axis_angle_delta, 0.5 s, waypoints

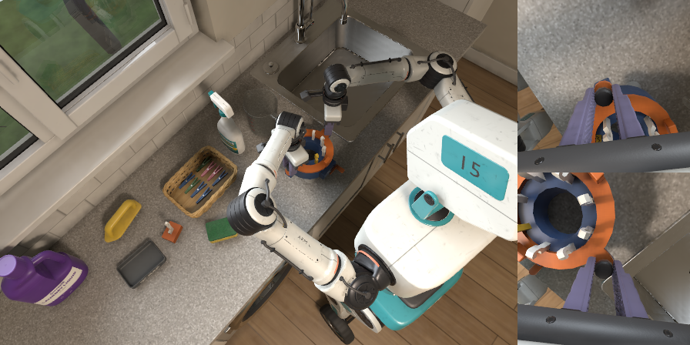R 479 -83 110, 0 0 -100, 76 -65 0, 25. L 444 110 111, -1 0 -100, 99 -10 -1, 25. Base. Camera 39 439 1211, 37 -20 -91, -60 -79 -8

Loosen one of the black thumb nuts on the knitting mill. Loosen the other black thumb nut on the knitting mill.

right position: 0.0 0.0 0.0; rotation: -0.05 0.03 -1.00 0.1; gripper: 4.0
left position: 0.0 0.0 0.0; gripper: 4.0
base: 0.0 0.0 0.0
